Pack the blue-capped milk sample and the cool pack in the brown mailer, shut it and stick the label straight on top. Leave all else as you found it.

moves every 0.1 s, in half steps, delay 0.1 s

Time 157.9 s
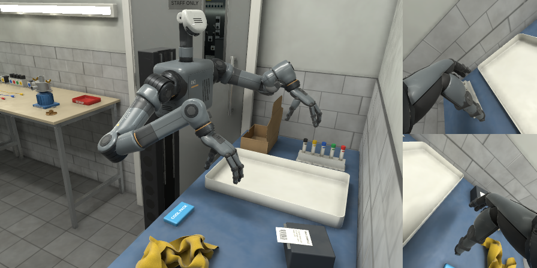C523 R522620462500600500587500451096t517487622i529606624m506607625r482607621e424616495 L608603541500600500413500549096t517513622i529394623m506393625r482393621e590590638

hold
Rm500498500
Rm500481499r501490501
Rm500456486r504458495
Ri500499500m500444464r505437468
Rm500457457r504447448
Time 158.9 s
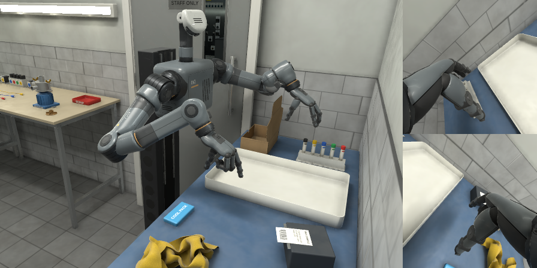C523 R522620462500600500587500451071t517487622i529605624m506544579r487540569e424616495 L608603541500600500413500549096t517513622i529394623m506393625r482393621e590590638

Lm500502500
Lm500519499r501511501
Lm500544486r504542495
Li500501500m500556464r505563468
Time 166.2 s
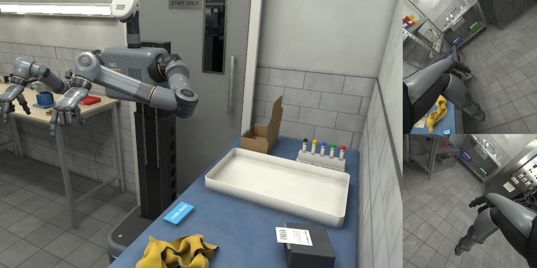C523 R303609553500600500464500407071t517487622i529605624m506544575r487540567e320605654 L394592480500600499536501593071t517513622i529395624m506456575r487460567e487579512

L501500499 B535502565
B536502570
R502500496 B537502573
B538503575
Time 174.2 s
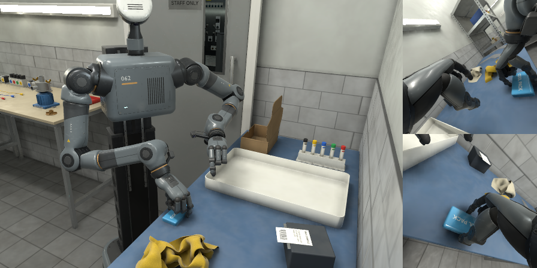C523 R486655455500600500578500438036t517508624i526578625m506544575r487540567e386631501 L515628476503582443496557582033t517488624i527420625m506456575r487460566e542596607

Rt501518498i499483496m500500497
R500494500t502520498i499481496m500500497r500500497
R500484500m500500497r500500497
R500472500m500500497
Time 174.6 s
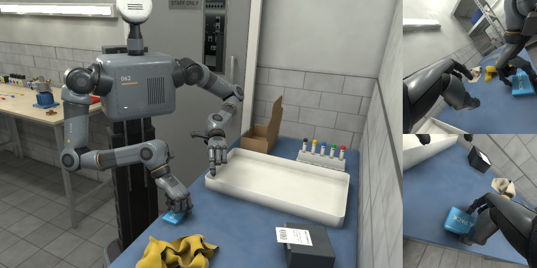C523 R486655455500600500578500438034t516510624i526576625m506544571r487540564e386631501 L515628476503582443496557582033t517488624i527420625m506456575r487460566e542596607

R500460500m500500497r500500497
R500440500
R501424499m500500497r500500497
R501416499
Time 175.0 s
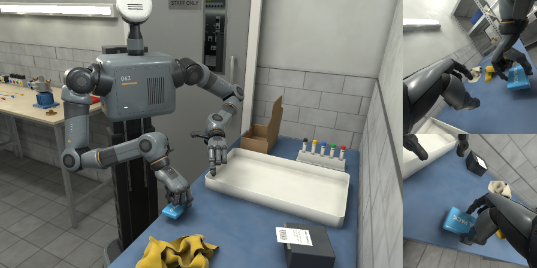C523 R486646455500600500578500438034t515510624i526576625m506544568r487540560e388631499 L515628476503582443496557582033t517488624i527420625m506456575r487460566e542596607

R500410500t504520498m500500497r500501498
R500406500e525480445
R500414500e524476441
R499448499500500500500i498481496m500501499r500501499e518486466
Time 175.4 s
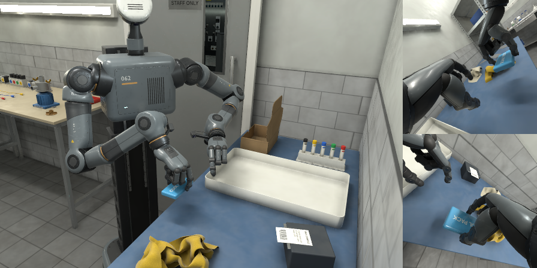C523 R486627455500600500578500438034t516510624i526576625m506544564r487541558e394629491 L516628476503582443496557582033t517488624i527420625m506456575r487460566e542596607

hold
R500498500
hold
hold
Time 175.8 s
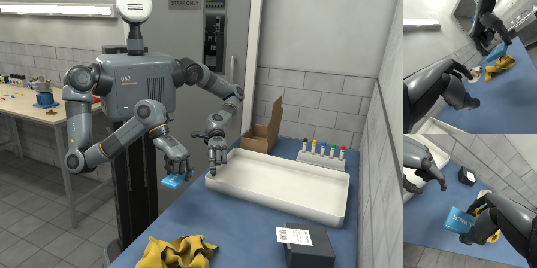C523 R486620455500600500578500438034t516510624i526576625m506545563r487542557e397627487 L515628476503582443496557582033t517488624i527420625m506456575r487460566e542596607

B500500504
B500500511
B499500521
B499500530
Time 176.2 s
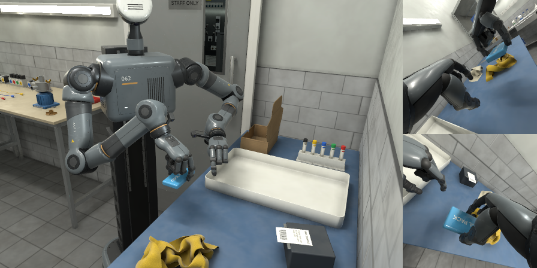C523 R488621456500600500580500439034t516510624i526576625m506545563r487542557e398627486 L517628477504582443494557582033t517488624i527420625m506456575r487460566e542596609

R503498503 B499500538
L501500501 B499500544
R501500501 L501500501 B498500551
B498500556
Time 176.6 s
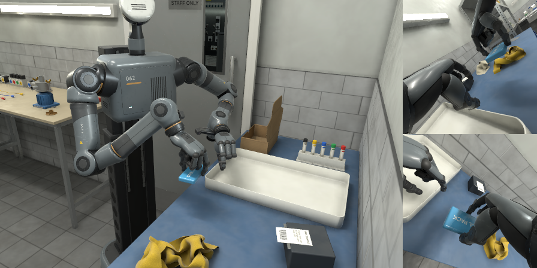C523 R500621464500600500586500449034t516510624i526576625m506545563r487542557e406627483 L526628489510582444484557581033t517488624i527420625m506456575r487460566e536596621

L500498503 B498500563
B498500568
B498500572
B498500576
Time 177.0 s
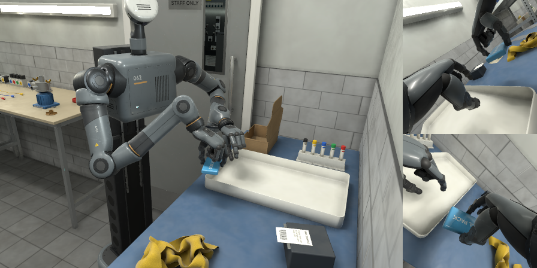C523 R514621478500600500593500464034t516510624i526576625m506545563r487542557e420627481 L536628506520582446471557577033t517488624i527420625m506456575r487460566e522596640

B498500580
B497500583
R500498503 B497500582
L499500501 B497500584
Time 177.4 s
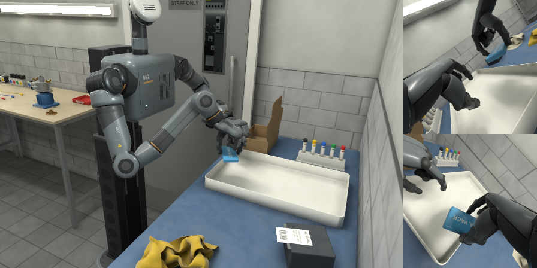C523 R533621503500600500600500490034t516510624i526576625m506545563r487542557e438627481 L546628537533582454452557567033t517488624i527420625m506456575r487460566e501596660

B498500583
B498500583
B497500579
Rt504520498r500501500 B497500576
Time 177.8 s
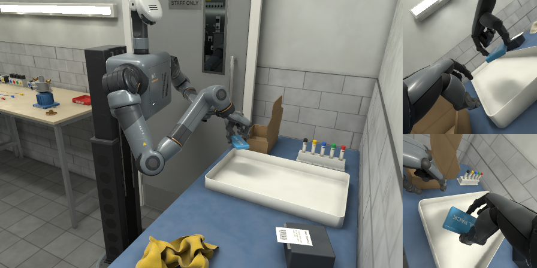C523 R543621531500600500599500515034t516510624i526576625m506545563r487542557e458627486 L548628567544582463437557553033t517488624i527420625m506456575r487460566e473596675

B498500573
B498500569
B498500563
R500500497 B498500557
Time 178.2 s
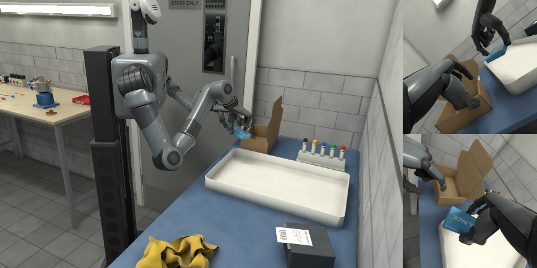C523 R546621557500600500593500536034t517510624i526576625m506545563r486543557e473627495 L543628593550582473427557538033t517488624i527420625m506456575r487460566e446596682

B498500550
L500498497 B498500543
B499500537
B499500529
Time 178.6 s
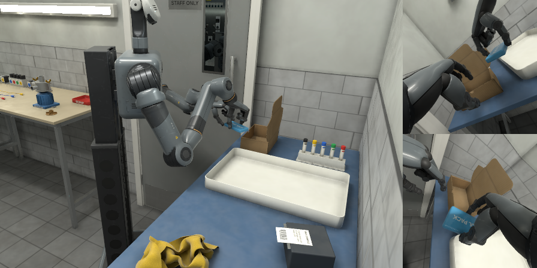C523 R545621574500600500587500549034t517510624i526576625m506545563r486543557e482627502 L537628609554582481422557527033t517488624i527420625m506456575r487460566e427596683

R501500499 B500500521
B500500512
R500500497 L500500497e506496503 B500500506
B499500512
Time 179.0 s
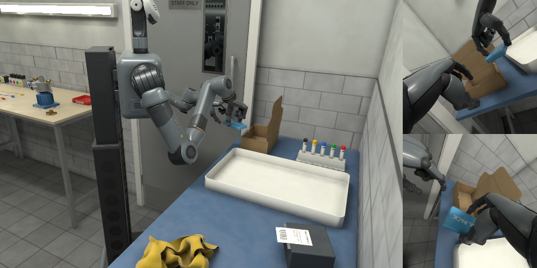C523 R544621581500600500584500554034t517510624i526576625m506545563r486543557e486627506 L534628615555582484421557522033t517488624i527420625m506456575r487460566e418596683

R500498497 B498500529
R499498501 L499500501 B496500548
L496500504 B496500558
L496500504 B496500557
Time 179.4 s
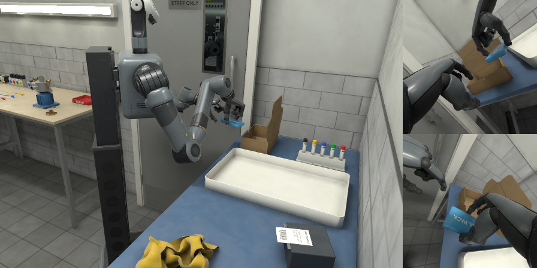C523 R542621589500600500580500561034t517510624i526576625m506545563r486543557e489627511 L529628623556582489419557516033t517488624i527420625m506456575r487460566e409595682

R499498501 B497500548
B498500530
hold
R504500496 L504500496
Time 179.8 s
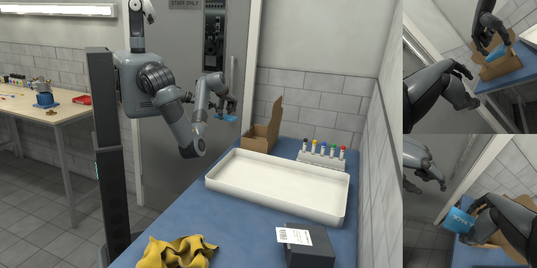C523 R535620606500600500570500572034t517510624i526576625m506545563r486543557e495627520 L517628637557582497418557504033t517488624i527420625m506456575r487460566e390595678

L503500497
hold
hold
hold
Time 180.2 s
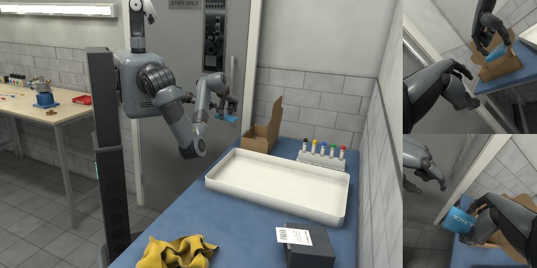C523 R536621605500600500570500571034t517510624i526576625m506545563r486543557e495627520 L518628636557582497418557505033t517488624i527420625m506456575r487460566e391595678

hold
hold
R506500500500504500500
R510500502500508500500
R517502503500516500500
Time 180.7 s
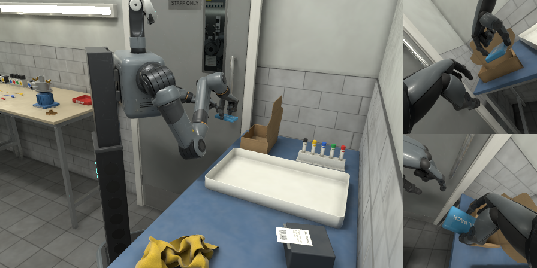C523 R536621605500600500571500570034t517510624i526576625m506545563r486543557e495627520 L518628636557582496418557505033t517488624i527420625m506456575r487460566e391595678

R524504505500524500500e515492507
R531504506499532501500e530486505
R537506506499536501500e525486515
R538506508500536500500e515490522
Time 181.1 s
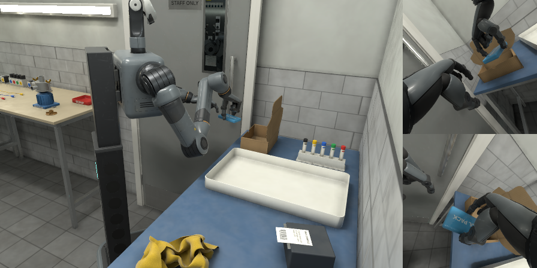C523 R541621606500600500582501557034t517510624i526576625m506545563r486543557e498625522 L518628636557582497418557504033t517488624i527420625m506456575r487460566e391595678

R537506506500536500500e519488520
R535504508500536500500e528482518
R537504506500536500500e525482520
R538504508501536501500e526480522
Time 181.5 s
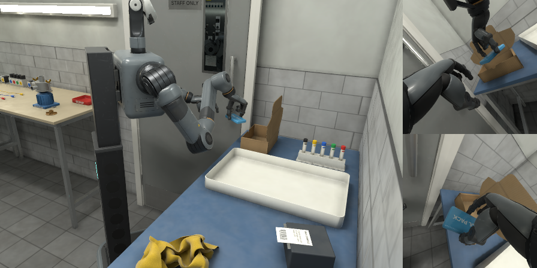C523 R549623608499600500595501533034t517510624i526576625m506545563r486543557e503622526 L518628637557582497418557504033t517488624i527420625m506456575r487460566e391595678

R538506505500538503500e529476519
R538506505499538501500e534472518
R537504506500536500500e532472519
R537504506500536500500e531470520
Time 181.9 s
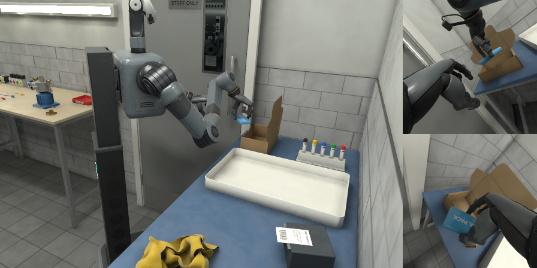C523 R558624609498600500600502505034t517510624i526576625m506545563r486543557e509617531 L518628637557582497418557504033t517488624i527420625m506456575r487460566e391595678

R538506508500536500500e531468523
R537506509500536500500e528466526
R535506508499536501500e526466527
R538504508499536501500e525464529
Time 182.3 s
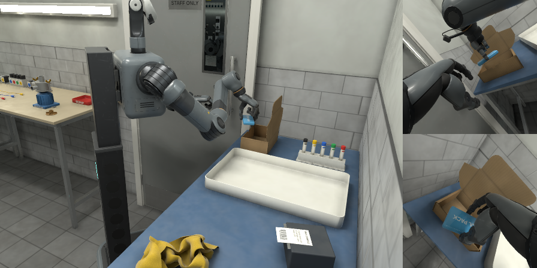C523 R566625611498600501597503477034t517510624i526576625m506545563r486543557e516610536 L518628637557582497418557504033t517488624i527420625m506456575r487460566e391595678

R537504506500534500500e522464529
R534504506500532500500e519464526
R528504503500528500500e516466523
R520502503500520500500e512474516
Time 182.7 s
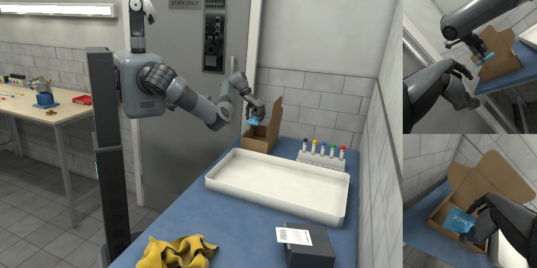C523 R574627612497600501588503452034t517510624i526576625m506545563r486543557e520602542 L518628637557582497418557504033t517488624i527420625m506456575r487460566e391595678

R510500502500512500500e510482507
R506498500
hold
hold
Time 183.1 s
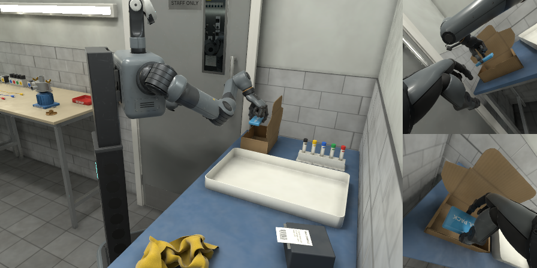C523 R577627613497600501582503443034t517510624i526576625m506545563r486543557e523598545 L518628637557582496418557504033t517488624i527420625m506456575r487460566e391595678

hold
hold
R504510496
R513522493
R521538488
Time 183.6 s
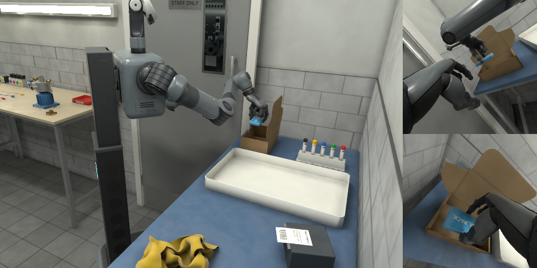C523 R578628613497600501582503443034t517510624i526576625m506545563r486543557e523598544 L518628637557582496418557504033t517488624i527420625m506456575r487460566e391595678

R523552486
R516560490
R507562496
R501558499
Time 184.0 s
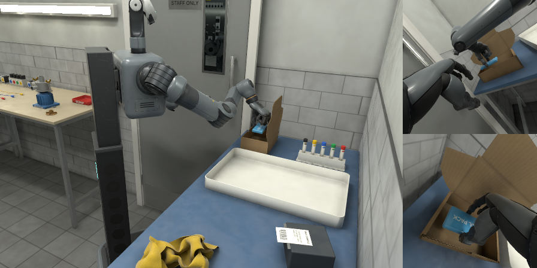C523 R582638610497600501582503443034t517510624i526576625m506545563r486543557e521600543 L518628636557582497418557504033t517488624i527420625m506456575r487460566e391595678

R499554499
R499546501
R499534501
R499522499
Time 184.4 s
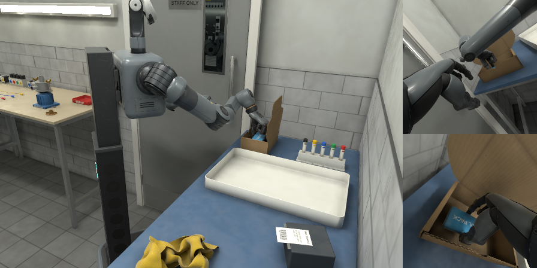C523 R582650610497600501582503444034t517510624i526576625m506545563r486543557e519603544 L518628637557582497418557504033t517488624i527420625m506456575r487460566e391595678

R499514499
hold
R500500500
hold
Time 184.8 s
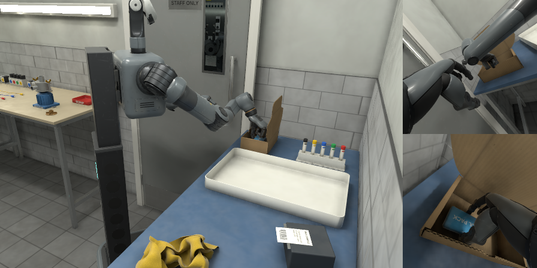C523 R582654610497600501582503443034t517510624i526576625m506545563r486543557e518604544 L518628637557582497418557504033t517488624i527420625m506456575r487460566e391595678

hold
R500498500t502515499i499485497
Rt501505500i500495499
Rt500499500i500501500
Rt500499500i500501500
R500500500t500498500i500501500
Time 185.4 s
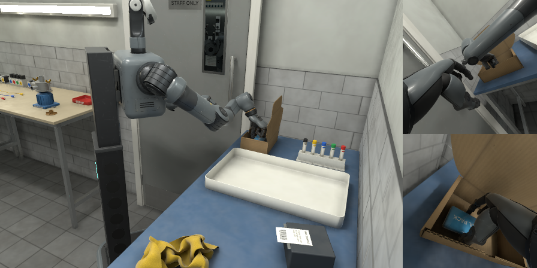C523 R582654610497600501582503444037t517508624i526577625m506545563r486543557e518604544 L518628637557582497418557504033t517488624i527420625m506456575r487460566e391595678

R500498500t500498500i500502500
R500490500t500495500i501507500m500499502r500499501
R499476499t500494500i501509500m500499505r500499505e510490493
R499454499t500497500m500500506r500497507
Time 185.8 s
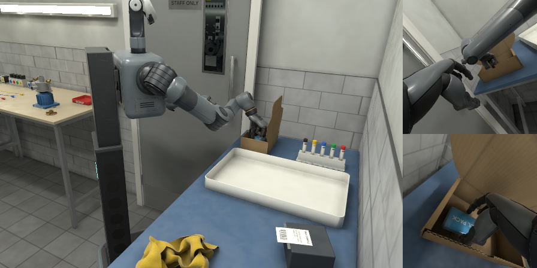C523 R582652610497600501583503444042t517505624i527582625m506545564r486543557e518604544 L518628637557582496418557504033t517488624i527420625m506456575r487460566e391595678

R500434500t500501500m500500506r500498507
R497418503t500503500m500500506r500499505
R493408504m500499505r500500503
R487404507499496501500
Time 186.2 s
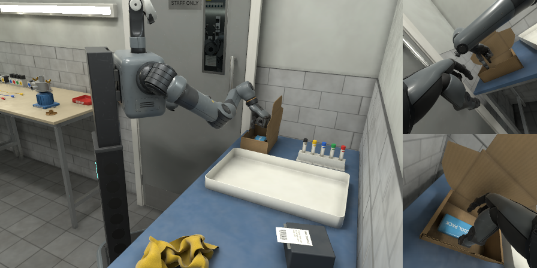C523 R582637611497600502583503444045t517504624i527587625m506544572r487540565e521600543 L518628636557582497418557504033t517488624i527420625m506456575r487460566e391595678

R486400508497492500500r500500501
R491398505494484497500m500500501e530456494
R500398500492478494500e553422471
R506398494492476494500e557406464
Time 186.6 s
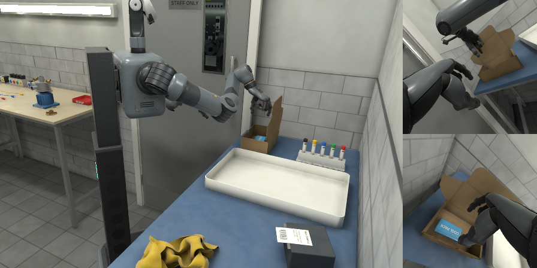C523 R579615612499600499587500451044t517505624i527587625m506544575r487540566e526594543 L518628637557582496418557504033t517488624i527420625m506456575r487460566e391595678

R510396490492476494500e543412470
R516398485490474496500e529428475
R526402478490472496500e520442472
R539414465492470494500
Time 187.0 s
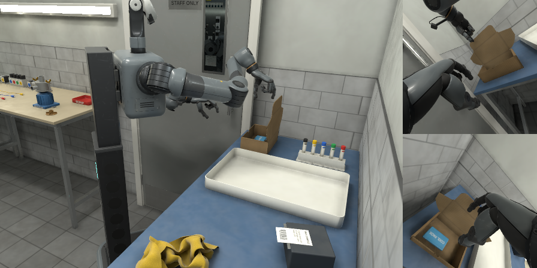C523 R582593609505600492595493469044t517505624i527587625m506544575r487540566e535575536 L518628636557582497418557504033t517488624i527420625m506456575r487460566e391595678

R552428453490468493500
R562452443489468491500
R569470439489468491500
R569494436490468493500
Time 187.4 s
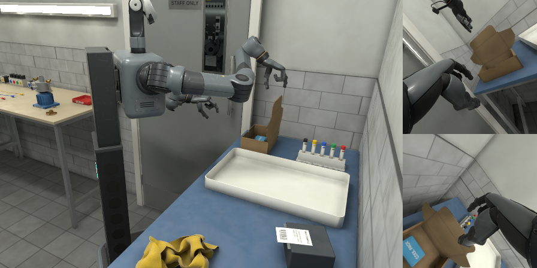C523 R595579598513598486599486493044t517505624i527587625m506544575r487540566e539567526 L518628636557582496418557504033t517488624i527420625m506456575r487460566e391595678

R569510436490468493500e497498428
R569524436489466491500e493500426
R566532436489466491500
R565542438489468491500
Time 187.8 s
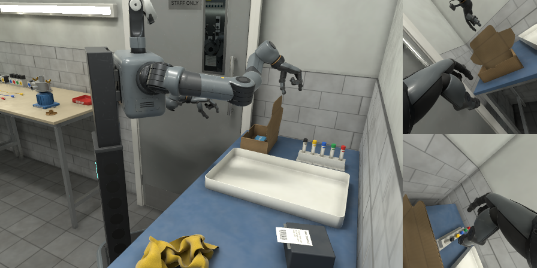C523 R608581586521596482597482516044t517505624i527587625m506544575r487540566e538566511 L518628637557582496418557504033t517488624i527420625m506456575r487460566e391595678

R566550439489468491500
R563558442490466493500
R559562443490466493500
R556570443489468491500
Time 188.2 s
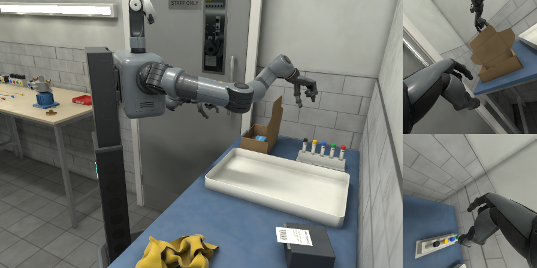C523 R625593571532593480587479545044t517505624i527587625m506544575r487540566e535569499 L518628637557582496418557504033t517488624i527420625m506456575r487460566e391595678

R555576447489468491500
R551582452490468493500e489512480
R546584456492470491500
R538582464493472493500
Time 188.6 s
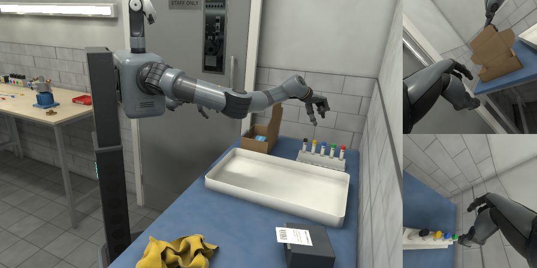C523 R637609560542589481572479566044t517505624i527587625m506544575r487540566e533573493 L518628636557582497418557504033t517488624i527420625m506456575r487460566e391595678

R529578472492474494500
R515550483
R503518494499496499500
hold
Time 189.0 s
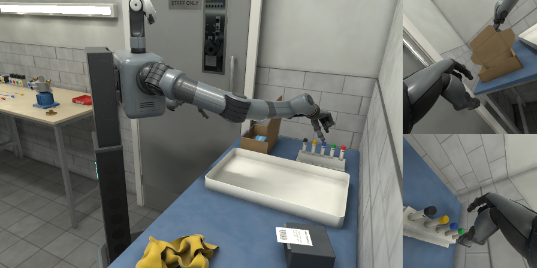C523 R643622555548586484561480576044t517505624i527587625m506544575r487540566e532576494 L518628636557582497418557504033t517488624i527420625m506456575r487460566e391595678

hold
hold
hold
R499518496t500503500i500495500
R497534491t500509500i499490500
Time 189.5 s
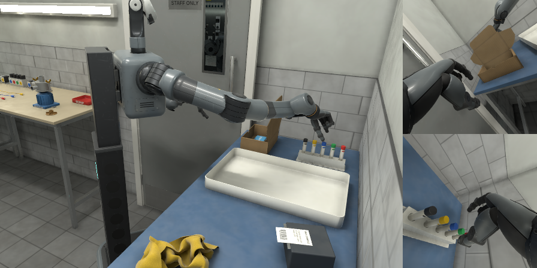C523 R642622555548586484561480577044t517505624i527587625m506544575r487540566e532576494 L518628636557582497418557504033t517488624i527420625m506456575r487460566e391595678

R497540494t500510500i499488500
R499534499t500509500i499490500
R500528500t500508500i500495500
R499522499t500499500i500497500
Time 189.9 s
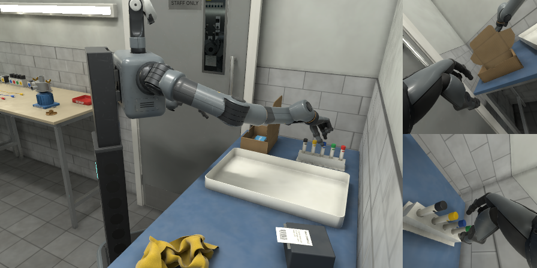C523 R642630554548586484561480577029t517514624i526576625m506544575r487540566e531580494 L518628636557582497418557504033t517488624i527420625m506456575r487460566e391595678

R500514500t500505499i499491498m500500498r500500498
R500508500t500501500i500499500m500501500r500500501
Rt500504500i500497500m500501500r500500501
Rt500501500i501504501m500500501r500500501
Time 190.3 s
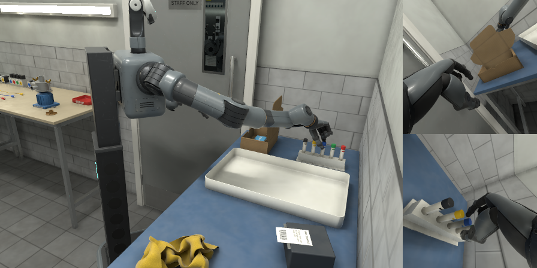C523 R642633554548586484561480577022t517518623i526569624m506544574r487540566e531582495 L518628636557582497418557504033t517488624i527420625m506456575r487460566e391595678

hold
hold
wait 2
R500498497
hold
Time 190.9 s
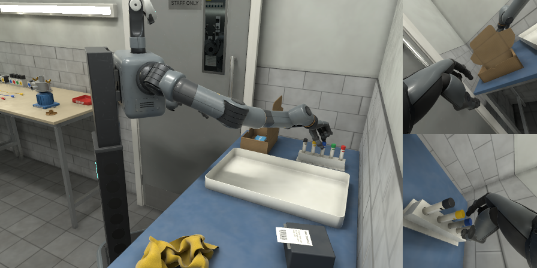C523 R642633554548586484561480577022t517520623i526572625m506544575r487540567e531582495 L518628636557582497418557504033t517488624i527420625m506456575r487460566e391595678

hold
hold
R501500499t500505500i500495500
R506500497
Ri500495500
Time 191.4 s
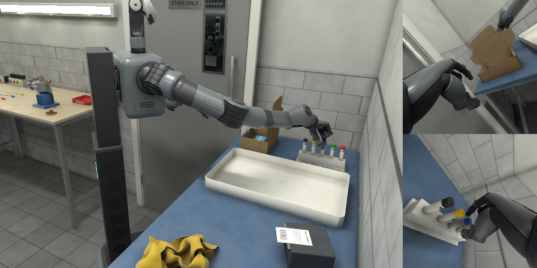C523 R642633554548586484561480577019t517522623i526570625m506544575r487540567e531582495 L518628636557582497418557504033t517488624i527420625m506456575r487460566e391595678

Rt500504500i500495500
Rt500503500i500495500
Rt500503500i500495500
Rt500504500i500494500
